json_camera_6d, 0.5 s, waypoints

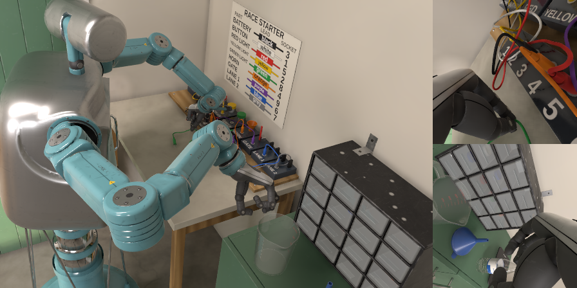R 99 171 987, 6 99 11, 95 -9 29, 12, tips 17 28 107, 17 66 108, 7 43 74. L -101 -69 1746, -28 85 46, 52 53 -67, 0, tips 13 -42 124, 17 -50 125, 7 -45 63. Base. Camera 994, 9 -81 -58
{"right": {"position": [0.099, 0.171, 0.987], "rotation": [-0.299, -0.089, 0.950, 0.952, -0.095, 0.290], "gripper": 0.012, "thumb": [0.017, 0.028, 0.107], "index": [0.017, 0.066, 0.108], "middle": [0.007, 0.043, 0.074]}, "left": {"position": [-0.101, -0.069, 1.746], "rotation": [0.808, -0.051, 0.587, 0.520, 0.531, -0.669], "gripper": 0.000, "thumb": [0.013, -0.042, 0.124], "index": [0.017, -0.050, 0.125], "middle": [0.007, -0.045, 0.063]}, "base": [0.000, 0.000, 0.000]}

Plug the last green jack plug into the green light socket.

{"right": {"position": [0.098, 0.171, 0.987], "rotation": [-0.303, -0.082, 0.949, 0.950, -0.101, 0.294], "gripper": 0.013, "thumb": [0.017, 0.028, 0.107], "index": [0.017, 0.067, 0.108], "middle": [0.007, 0.043, 0.074]}, "left": {"position": [-0.091, -0.057, 1.730], "rotation": [0.897, 0.006, 0.441, 0.360, 0.566, -0.741], "gripper": 0.000, "thumb": [0.017, -0.061, 0.116], "index": [0.020, -0.031, 0.117], "middle": [0.006, -0.045, 0.063]}, "base": [0.000, 0.000, 0.000]}
